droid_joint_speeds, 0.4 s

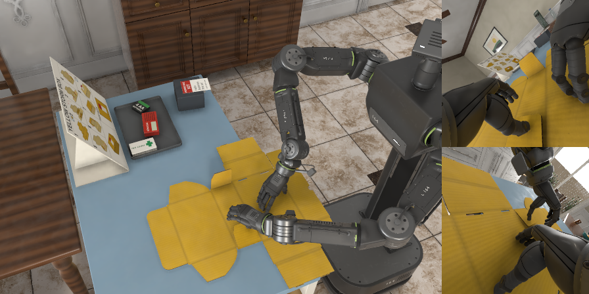R joints 105 16 -125 100 58 -43 81, 526 13 836, -3 -2 -100, 91 41 -4, 81, tips 13 -11 103, 18 89 104, 3 90 104, -10 90 102, -24 88 86. L joints 71 27 -80 60 121 -34 -55, 667 48 855, 20 -35 -92, -45 80 -40, 47, tips 13 -10 104, 18 -70 106, 3 -70 105, -10 -70 102, -23 -72 92. Torso joints 649. Base. Camera 1000 731 2046, -24 -62 -74, -93 37 -1

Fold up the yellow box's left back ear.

[0.00, 0.00, 0.00, 0.01, -0.01, -0.01, 0.01, 0.00, 0.000, 0.000, 0.000, 0.000, 0.000, 0.000, 0.000, 0.000, 0.000, 0.000, 0.000, 0.000, 0.000, 0.000, 0.000, 0.20, 0.34, -0.01, 0.39, -0.02, -0.01, 0.28, 0.37, 0.000, 0.003, 0.000, 0.000, 0.000, 0.000, 0.000, 0.000, 0.000, 0.000, 0.000, 0.000, 0.000, 0.000, 0.000, 0.000, 0.000, 0.000, 0.000]
